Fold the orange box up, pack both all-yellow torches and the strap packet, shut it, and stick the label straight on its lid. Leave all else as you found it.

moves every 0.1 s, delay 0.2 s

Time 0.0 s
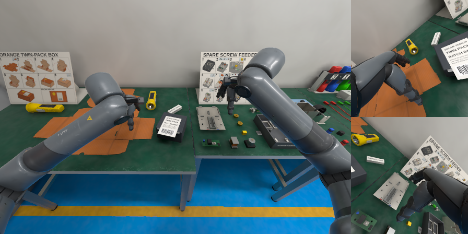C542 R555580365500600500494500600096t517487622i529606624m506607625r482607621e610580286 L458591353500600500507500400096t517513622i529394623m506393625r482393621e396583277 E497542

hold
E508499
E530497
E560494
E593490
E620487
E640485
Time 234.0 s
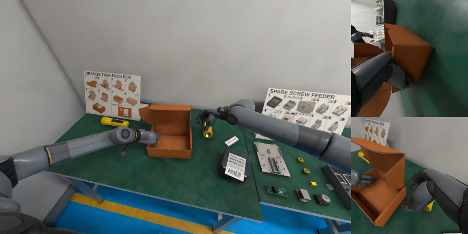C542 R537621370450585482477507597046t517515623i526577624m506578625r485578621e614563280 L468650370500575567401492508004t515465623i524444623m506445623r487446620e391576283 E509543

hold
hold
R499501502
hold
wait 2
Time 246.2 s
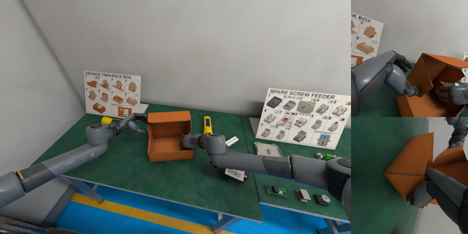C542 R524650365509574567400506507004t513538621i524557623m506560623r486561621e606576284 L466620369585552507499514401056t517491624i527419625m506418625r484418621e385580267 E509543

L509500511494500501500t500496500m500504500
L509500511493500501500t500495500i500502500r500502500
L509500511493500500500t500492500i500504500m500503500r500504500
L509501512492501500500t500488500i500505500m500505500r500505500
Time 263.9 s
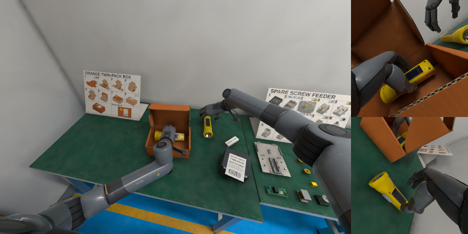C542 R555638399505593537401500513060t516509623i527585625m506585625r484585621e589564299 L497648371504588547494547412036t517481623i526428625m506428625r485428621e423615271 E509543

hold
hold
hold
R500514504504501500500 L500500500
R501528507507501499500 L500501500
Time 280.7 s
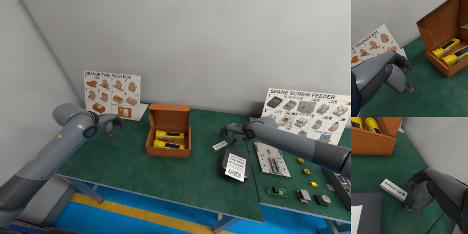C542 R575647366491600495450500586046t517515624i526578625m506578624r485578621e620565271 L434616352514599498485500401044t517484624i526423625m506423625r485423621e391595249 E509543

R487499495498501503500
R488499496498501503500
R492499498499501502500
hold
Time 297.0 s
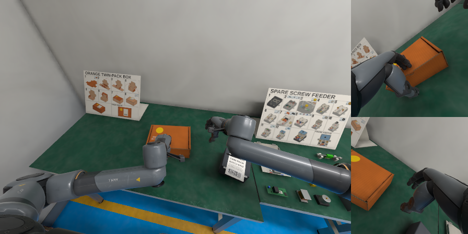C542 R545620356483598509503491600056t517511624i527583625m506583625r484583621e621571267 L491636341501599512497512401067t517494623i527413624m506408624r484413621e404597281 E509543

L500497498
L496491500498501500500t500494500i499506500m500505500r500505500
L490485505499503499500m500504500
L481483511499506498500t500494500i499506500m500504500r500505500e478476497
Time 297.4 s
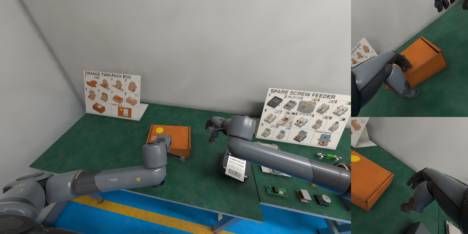C542 R545621356483598509503491600056t517511624i527583625m506583625r484583621e621571267 L491635340501599511496511401062t517494623i527413624m506418624r484413621e403596281 E509543

L470482517499509498500t500495500i499505500r500505500e467464491
L462481521500512497500t500500501i500501500m500499500r500505500e463454484
R500500500 L457480523500514497500t500494500i500504500m500501500
L456480524499515497500t500499500i500501500r500501500
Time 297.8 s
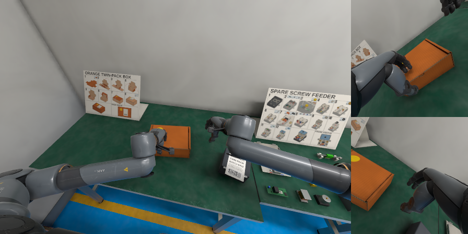C542 R545620356482598509503491600056t517511624i527583625m506583625r484583621e621571267 L481627346504599509486510402049t517486623i527421624m506422624r484420621e391582277 E509543

L456480524499515496500t500495499i500503500
L465483520500511497500t501487498i499508499m500505499
L482491510500505498500t500500501i500500501m500500501
L496498503t500503501i500498501m500499501
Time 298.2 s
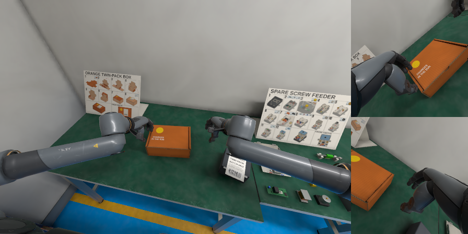C542 R545621356483598509503491600056t517511624i527583625m506583625r484583621e621571267 L462619356511599507465510407044t517483623i526423624m506422624r485422621e381558270 E509543

hold
Lm500499500
hold
Lt500501500
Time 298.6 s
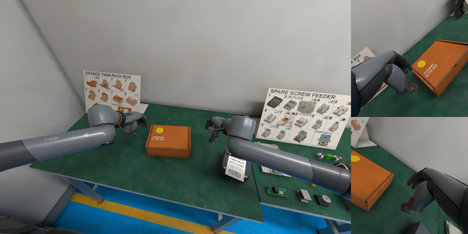C542 R545621356483598509503491600056t517511624i527583625m506583625r484583621e621571267 L460617358512599506463511408044t517483624i526423625m506422625r485422621e381556269 E509543

L500500498
L500500497
hold
hold
hold
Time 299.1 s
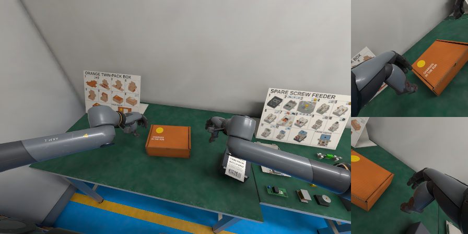C542 R545621356483598509503491600056t517511624i527583625m506583625r484583621e621571267 L460618357512599506463511408045t517484624i526423625m506422625r485422621e381556269 E509543

B495500500
B483500500
L499499498 B468500500
B455500500
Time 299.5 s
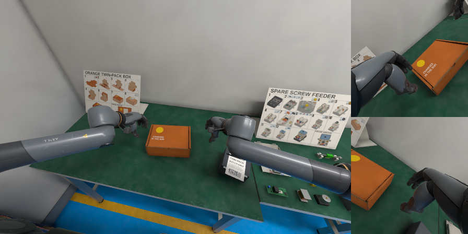C542 R545621355482598508503492600056t517511624i527583625m506583625r484583621e621570266 L460618356512599506463510408045t517484624i526423625m506422625r485422621e381556269 E509543

B447500500
B446500500
B452500500
B463500500
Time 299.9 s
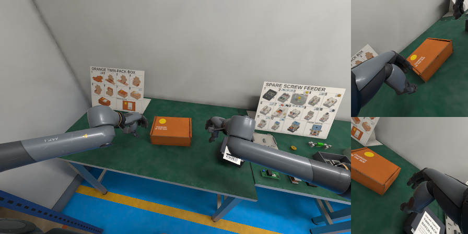C542 R545620356483598509503491600056t517511624i527583625m506583625r484583621e621571268 L460617357513599507463511408045t517484624i526423625m506422625r485422621e381556270 E509543

B478500500
hold
hold
hold
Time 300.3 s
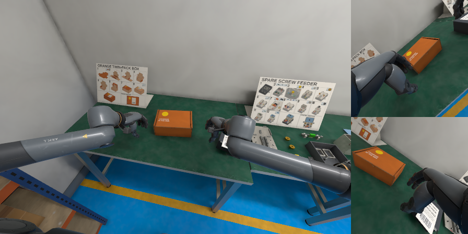C542 R545620356483598509503491600056t517511624i527583625m506583625r484583621e621571267 L460617357513599507463511408045t517484624i526423625m506422625r485422621e381556270 E509543

hold
hold
R509496484505507496500t500501500i500498500m500498500r500498500
R518496473509514492500t500507500i499493500m500492500r501493500
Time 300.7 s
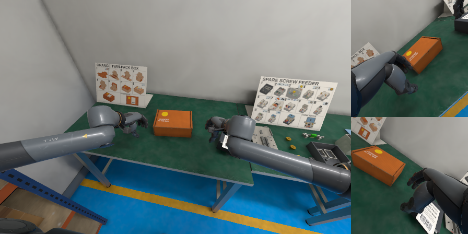C542 R546620355484598510505490599056t517511624i527583625m506583625r484583621e621571267 L460617357512599506463511408045t517484624i526423625m506422625r485422621e381556269 E509543

R521496469511516491500t500512500i499488500m500487500r501488500
R521495469512517491500t500511500i499488500m500487500r501488500
R520495469512517491500t500509500i500495500m500494500r500494500
R519496470512516490500t500503500i500496500m500497500r500496500
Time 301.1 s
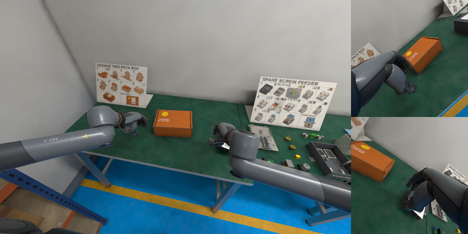C542 R555618342501596529526472592032t517521624i526571625m506570625r485571621e624573257 L459618357512599506463511408045t517484624i526423625m506422625r485422621e381556269 E509543

R516500473513514490500t500503500e499511490
R511505477514511491500t500502499i500497499m500498499e497514493
R506511482516507491500t500502500i500499500m500499500e493519494
R501517486518504491500e491522495
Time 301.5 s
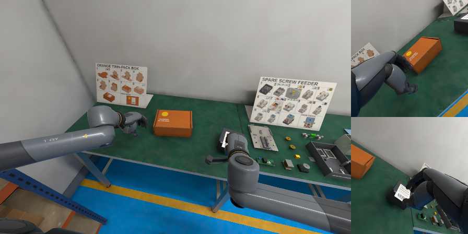C542 R562618333518588543536453580027t517525624i525568625m506568625r485569621e624578252 L460618357512599506463511408045t517484624i526423625m506422625r485422621e381556269 E509543

R497521489519502490500e488524498
R495521491518501491500e487522501
R497513494511500495500
R499504498
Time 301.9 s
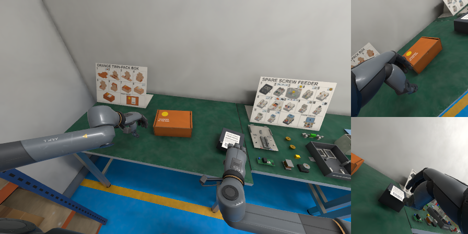C542 R562626328532569565531428562026t517526624i525568625m506568625r486568621e620588251 L460618357512599506463511408045t517484624i526423625m506422625r485422621e381556269 E509543

hold
R500500500500500500500
hold
R501502501501500499500
R505513509506500496500
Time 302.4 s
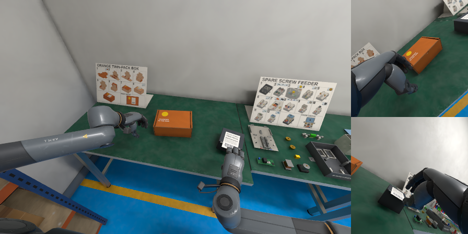C542 R561627328532567567529425560026t517526624i525568625m506568625r486568621e619589251 L460618357512599506463511408045t517484624i526423625m506422625r485422621e381556269 E509543

R509523517512500494500
R510525520513500494500
R510521520512500495500
R509514519509500496500
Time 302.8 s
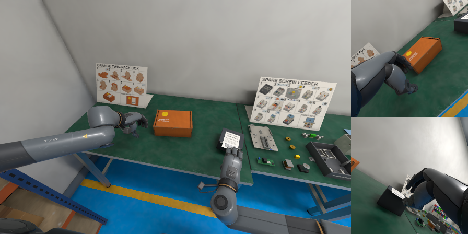C542 R565635335537552577523414546026t517526624i525568625m506568625r486568621e615594253 L460618357512599506463511408045t517484624i526423625m506422625r485422621e381556269 E509543

R508507517505500497500e495502510
R508503515503500498500
R507501513
R505500510
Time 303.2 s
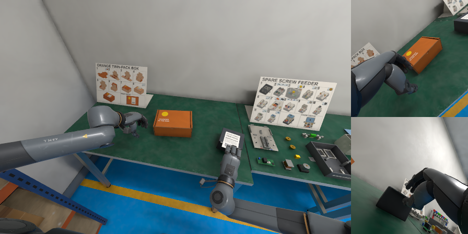C542 R569638342539544581519410540026t517526624i525568625m506568625r486568621e612595257 L460617357512599506463511408045t517484624i526423625m506422625r485422621e381556269 E509543

R504500508500500500500
R502500505
hold
hold
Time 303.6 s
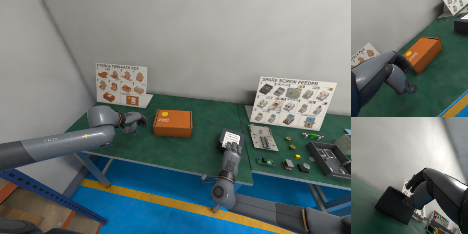C542 R570638346539544581519410539026t517526624i525568625m506568625r486568621e612595258 L460617357512599506463511408045t517484624i526423625m506422625r485422621e381556269 E509543

Rt500503500i500497500m500496500r500497500
Rt500505500i499495500m500494500r501494500
Rt500505500i499494500m500494500
Rt500505500i499494500m500494500r501494500
Rt500505500i499494500m500494500r501494500
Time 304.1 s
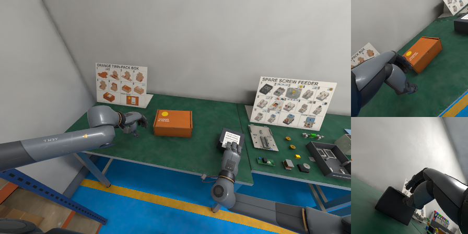C542 R570638346539544581519410539018t517529624i525565625m506564625r486564621e612595258 L460617357512599506463511408045t517484624i526423625m506422625r485422621e381556269 E509543

Rt500505500i499494500m500494500r501494500
Rt500505500i499494500m500494500r501494500
Rt500505500i499494500m500494500r501494499
R501499500t500505499i500495499m500496499r500495499
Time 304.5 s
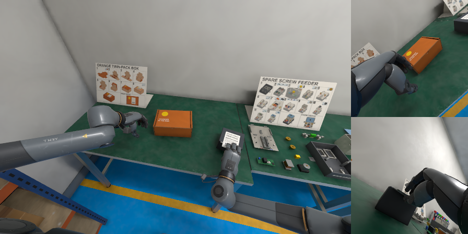C542 R570638346539544581519410539006t517535624i524557625m506556625r487557621e612595258 L460617357512599506463511408045t517484624i526423625m506422625r485422621e381556269 E509543

R500496500501500500500t500506500m500498499
R500492499502500499500t501506498i500496498m500497498r500495500
R499489498503500498500t501511496i500494498m500495498
R499486497504500498500t502516493i499491497m500494497r500497499
